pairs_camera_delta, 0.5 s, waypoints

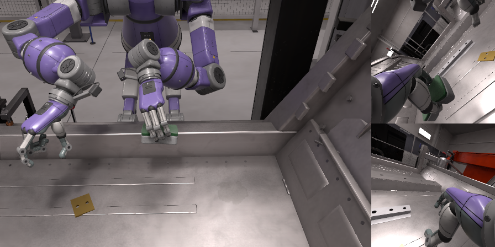R -323 87 712, 1 97 23, -65 18 -73, 39, tips 15 10 116, 15 84 116, 6 44 74, -10 40 66. L -73 23 819, 29 90 34, -1 -35 94, 42, tips 16 -17 125, 21 -75 126, 4 -74 125, -13 -71 122. Camera 947, 0 -80 -60

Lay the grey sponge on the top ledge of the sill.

R: position x=+0 y=+0 z=+0 rotation rx=+0.0 ry=+0.1 rz=+0.0 grip=-1 thumb thumb_x=+0 thumb_y=+0 thumb_z=+0 index index_x=+0 index_y=-1 index_z=+1 middle middle_x=+0 middle_y=+0 middle_z=+0 ring ring_x=+0 ring_y=+0 ring_z=+0 | L: position x=-74 y=-35 z=+46 rotation rx=+0.5 ry=+0.3 rz=-0.3 grip=-13 thumb thumb_x=-1 thumb_y=-6 thumb_z=+0 index index_x=+0 index_y=+1 index_z=-1 middle middle_x=+0 middle_y=+2 middle_z=-1 ring ring_x=+0 ring_y=+2 ring_z=+0
